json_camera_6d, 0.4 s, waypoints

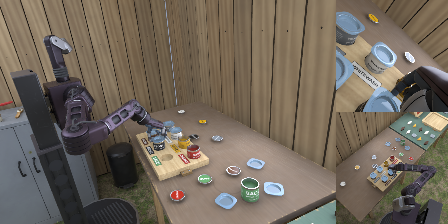R -44 122 1026, 12 92 36, 94 -22 25, 38, tips 12 4 104, 13 73 105, 5 37 60, -8 34 53, -17 33 48. Base. Camera 1374, -12 -92 -36
{"arm": {"position": [-0.044, 0.122, 1.026], "rotation": [-0.312, -0.311, 0.898, 0.943, -0.219, 0.252], "gripper": 0.038, "thumb": [0.012, 0.004, 0.104], "index": [0.013, 0.073, 0.105], "middle": [0.005, 0.037, 0.060], "ring": [-0.008, 0.034, 0.053], "little": [-0.017, 0.033, 0.048]}, "base": [0.000, 0.000, 0.000]}

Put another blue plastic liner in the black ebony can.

{"arm": {"position": [-0.043, 0.127, 1.028], "rotation": [-0.312, -0.312, 0.897, 0.943, -0.220, 0.251], "gripper": 0.045, "thumb": [0.012, -0.001, 0.104], "index": [0.013, 0.079, 0.105], "middle": [0.005, 0.037, 0.060], "ring": [-0.008, 0.034, 0.054], "little": [-0.017, 0.033, 0.048]}, "base": [0.000, 0.000, -0.001]}
